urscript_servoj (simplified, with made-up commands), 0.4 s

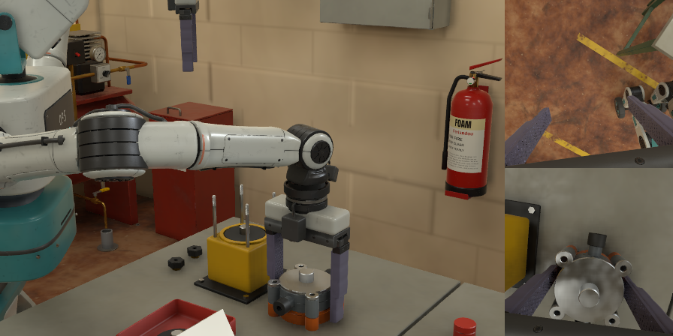R joints 107 33 -116 70 -71 80 -19, 572 -250 17, 0 0 -100, 78 -63 0, 104. L joints 3 136 10 86 136 -102 5, 351 445 296, 0 0 -100, 0 -100 0, 128. Torso joints 228. Camera 484 -1299 572, 1 95 -30, 100 -1 -2
right: servoj([1.8638, 0.5692, -2.0231, 1.2187, -1.2323, 1.3913, -0.3262])
right: rq_move(48)
left: servoj([0.0438, 2.3716, 0.1719, 1.5080, 2.3772, -1.7783, 0.0809])
left: rq_move(0)
set_torso([0.228])

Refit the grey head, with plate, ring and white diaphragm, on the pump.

right: servoj([1.8656, 0.5703, -2.0222, 1.2200, -1.2328, 1.3929, -0.3237])
right: rq_move(100)
left: servoj([0.0447, 2.3710, 0.1715, 1.5085, 2.3769, -1.7784, 0.0809])
